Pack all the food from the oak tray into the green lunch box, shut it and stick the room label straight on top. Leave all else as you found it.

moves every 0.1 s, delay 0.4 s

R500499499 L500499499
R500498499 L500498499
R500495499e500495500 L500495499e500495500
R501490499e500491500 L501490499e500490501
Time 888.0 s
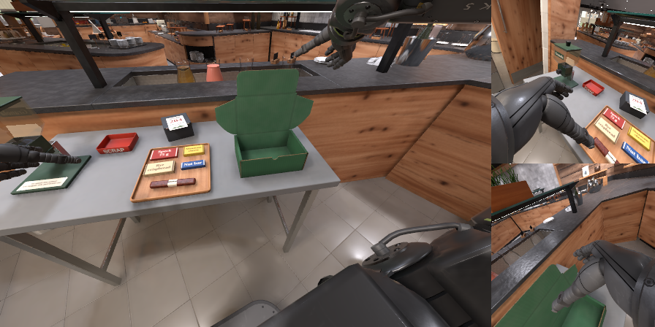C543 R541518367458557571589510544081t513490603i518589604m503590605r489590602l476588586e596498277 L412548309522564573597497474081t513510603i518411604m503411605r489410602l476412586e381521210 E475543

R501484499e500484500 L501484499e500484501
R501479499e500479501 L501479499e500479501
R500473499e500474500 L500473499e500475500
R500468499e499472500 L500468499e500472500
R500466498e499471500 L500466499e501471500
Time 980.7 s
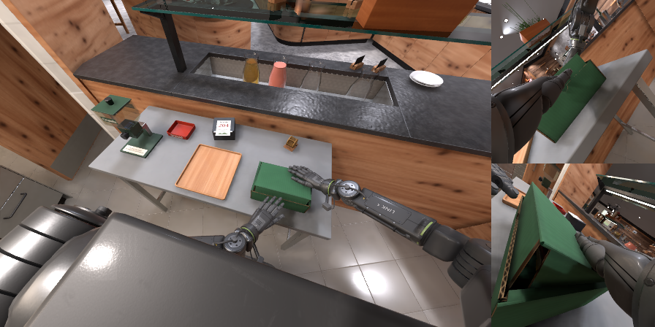C556 R559662331472594518442469575025t545587563i523620582m504629585r485622582l467603571e612589250 L521660297532588536443548434024t547413563i522381584m504371586r485380584l466397572e419619261 E517556

R511473446487493502500t499502499 L467482523503488498500i500497496e481488503
R509483443493493501500t501501499 L468481524504488498500
R507495449500493499500 L470480525504488498500
R503510464508495498500 L473479527504488498500m500500499
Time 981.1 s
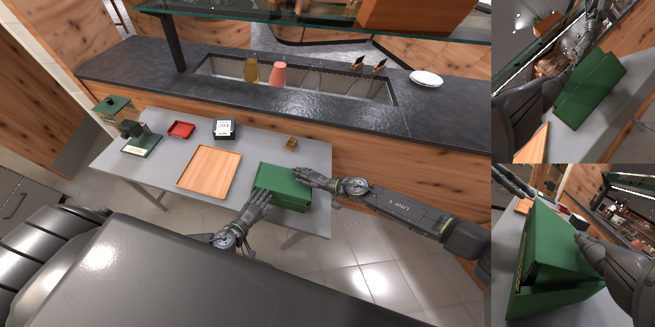C556 R562654323470595500439480577025t546587563i523620582m504629585r485622582l467603571e618578250 L511655303528586542451550429023t547413563i522383586m504371585r485378582l466397572e412616260 E517556

R501523479515497496500t501500500 L476478529504488498500
R499529490519499495500 L479477530505489498500m500500499
R499530496520500494500 L481476531506489498500
R500529499520500493500 L483476531506489498500
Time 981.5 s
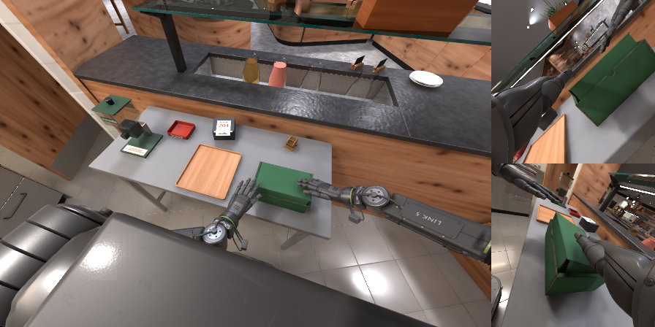C556 R565651308470595496434482573025t547587562i523620582m504629585r485622582l467603571e624573240 L501649312524584548462554425024t547413563i522382585m504371586r485378582l466397572e407612262 E517556

R500528500519500493500t499500500i500499501m500500501 L484477529505489498500e500499510
R501520500514500495500 L488483521504492499500
R501512499m500499502 L493490512
Ri500498502m500499502
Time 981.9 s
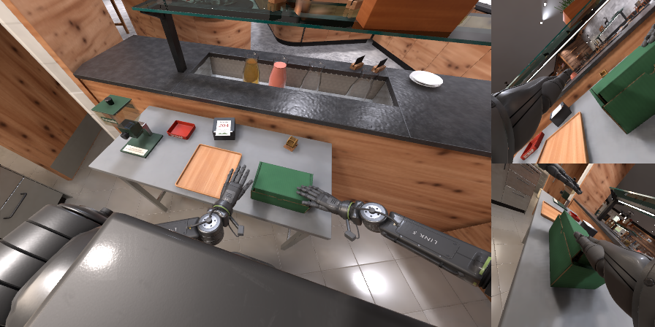C556 R565660306475595516432471567026t548587562i523621580m504630584r485622582l467603571e621582232 L494641322520581555473559424024t547413563i522382585m504371585r485378582l466397572e405611263 E517556

Rt498501500
R500502499i501498503r500499501
Rt501500500i501498503m500497503
hold
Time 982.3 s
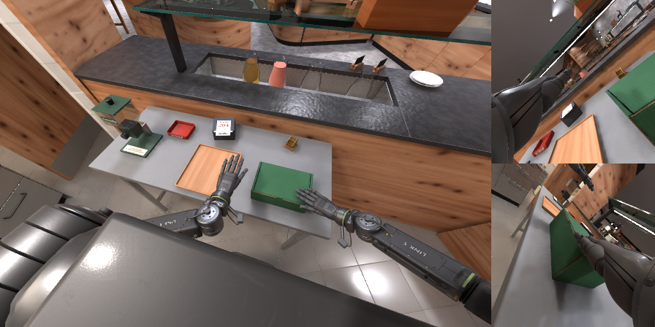C556 R566665307479594528431465563027t547587562i522622579m503631583r485623581l467603571e618589227 L492637328517579559479561424024t547413563i522382585m504371585r485378582l466397572e405610265 E517556

Rt501500500
Rm501498502
Rt501500500m501499501 Lt502501500i501498498m500500501
Rm501499500 Lt514514508i500504505m500504505r500506505l500501501
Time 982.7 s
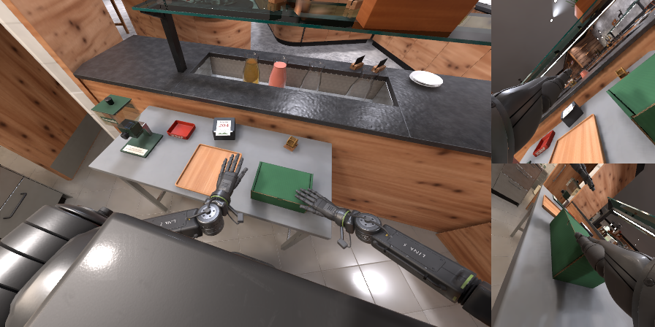C556 R566665307479594528431465563025t547587562i522621581m503629586r485622582l467603571e618590227 L492637328516579559479562424024t547413563i522382585m504371585r485378582l466397572e406611265 E517556

Rm501499500 Lt519537523i499516513m501516513r501534519l501513510
Ri501500500m501499500 Lt503562536i498525518m501527517r504573508l509549513
Rt498500500m501499499 Lt469577535i499520513m501534514r506580473l515567491
Rm501499499 Lt454565522i499516508m501525508r505554456l513555469
Rm501500498 Lt459541506l510524466
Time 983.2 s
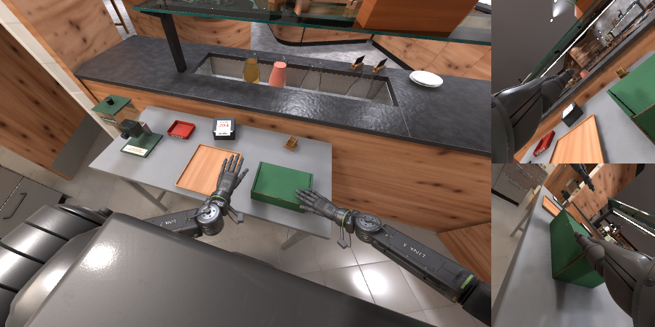C556 R566665307479594528431465563025t548587562i523621582m504629586r485622582l467603571e618590227 L492637328516579559479562424031t559424570i522387589m504376591r485387590l467400574e406611265 E517556

Rm501500498 Lt477520498l505502482
Ri499500500m501501496 Lt490509498l501500494
Rt499501500m500502496 Lt495504499
Rm500502495 L498499502t497495501i500505502m500502500r500500499
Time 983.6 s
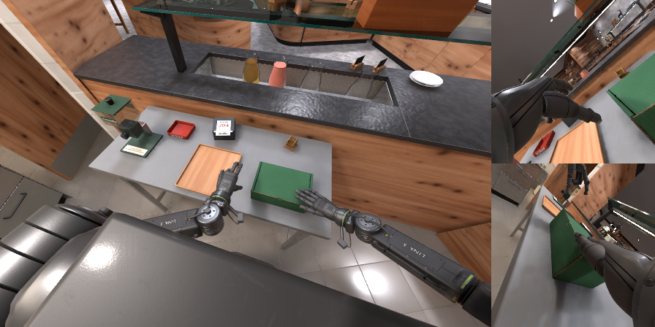C556 R566665307479594528431465563025t546587562i523621581m504629586r485622582l467603571e618590227 L492637328516579559479562424080t524502606i520410603m505409605r491466559l481467556e406611265 E517556

Rt500501500i500499500m500500499 L492501519500497499500t499488501i500513501m500508500
Rt501500500m500498503 L485503540499494500500i500516501m500512500
Ri500498501m500500502 L479505558499491500500t500488500m500512500
Rt501499500i500498502m500499502 L476506566498490500500t500490500i500510500m500512500e507497528
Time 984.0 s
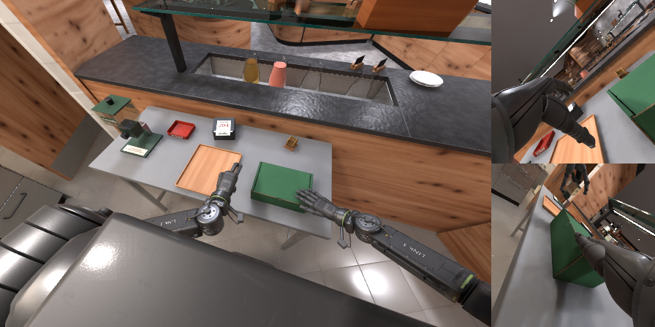C556 R566665307479594528430466563026t546587562i522621580m504630583r485622582l467603571e618590227 L492637328516579559479562424081t514510603i520411604m505410605r491466556l482467551e405611265 E517556

Rt499500500i500497503m500499502 L475506568498489500500t500488500m500512500e508497529
L475506569498489500500t500494500m500512500e511497530
L475505569498489500500t500495500i500505500m500505500e514498530
Rm500499502 L475505570498489500500t500497500m500504500e517499530
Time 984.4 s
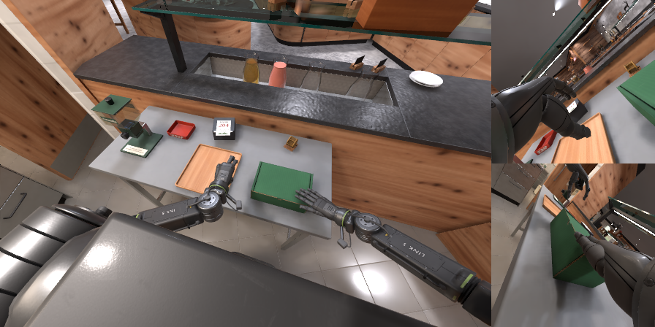C556 R566665307479594528430466563026t547587562i523621580m504631583r485622582l467603571e618589227 L486638343512579560484561422056t513495605i520428605m505424605r491466556l482467550e407610271 E517556

Rt501500500 L475506570498489500500i500502500l500500499e519499531
Ri500498503m500499501 L477507570499490500500t499500500i500501500e523499532
L481511570499492500500t500498500i500502500m500501500e528499534
Ri500499502m499499501 L486514568t500499500i500501500e533498534
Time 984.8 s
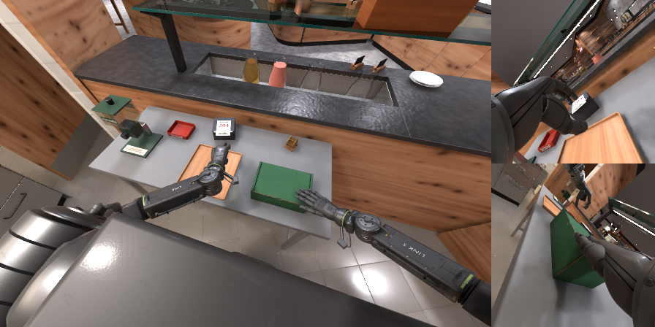C556 R566665307479594528430466563025t546587562i522620581m504630584r485622582l467603571e618589227 L479641362506581559492559420041t513488605i520434606m505434605r491466556l482467550e409609278 E517556

Ri500498503 L492512550500497500500l501500500e528499526
Ri500499502m499499501 L496507529
Ri500499501m500499500
Ri500500501m500499501
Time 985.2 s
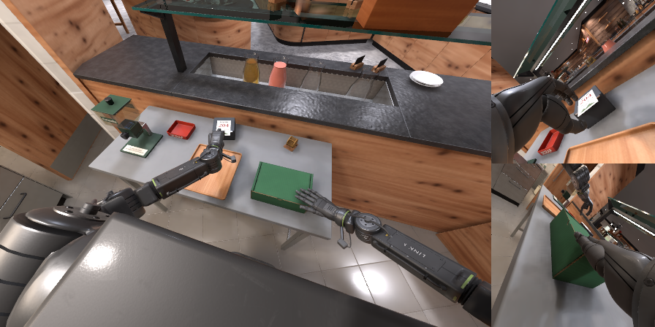C556 R566665307479594528431465563025t547587562i522620582m504629586r485622582l467603571e618589226 L472644387500582558501558418036t513485605i520437606m505436605r491466555l482467550e418609291 E517556

Rm500499500
Rm500500499
Rm500500498
Ri499500500m500500498
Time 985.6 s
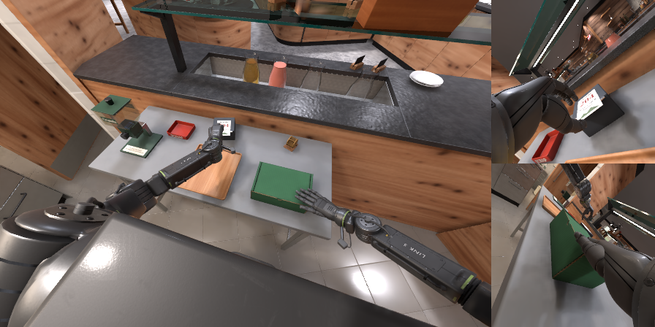C556 R565665307479594528430465563024t547587562i522620582m504629586r485622582l467603571e618590226 L471646395499582558502558418036t513485605i520437606m505436605r491466555l482467550e422609294 E517556

Ri499500500m499501497 L500506503
Ri499500500m499501496 L500519513
Ri501500500m500502496 L500527522500501500500
Ri501500500m500502495 L500525530
Ri501500500m500500499 L500516528
Rm500498503 L500508519
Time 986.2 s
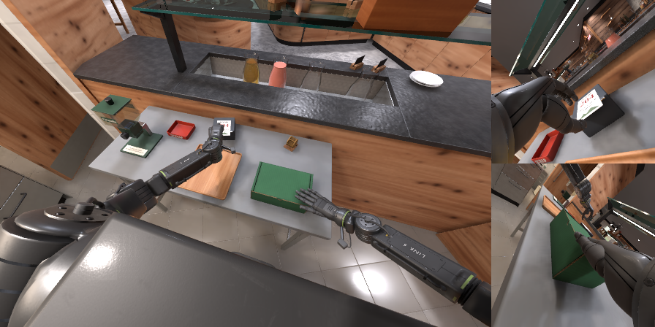C556 R566665307479594528430465563025t547587562i522621582m504629586r485622582l467603571e618590226 L471647395499582558502558418036t513485605i520437606m505436605r491466555l482467550e423609294 E517556

L499502509
Rm500499502
Ri500499500m500499502
Rm501500500
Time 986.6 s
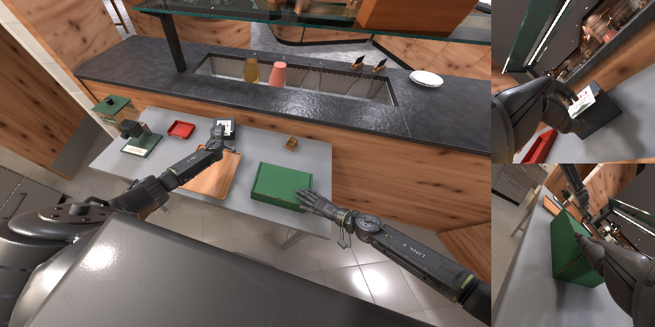C556 R565665306479594528430466563026t547587562i523621581m503631581r485622582l467603571e618589226 L471654403499582558501558418036t513485605i520437606m505436605r491466555l482467550e431609298 E517556

Rm501500501
Ri500498502m501499502 Lt500495500i500506500m500505500
Ri500499501 L500499500
L500499501t500495500i500506500m500505500
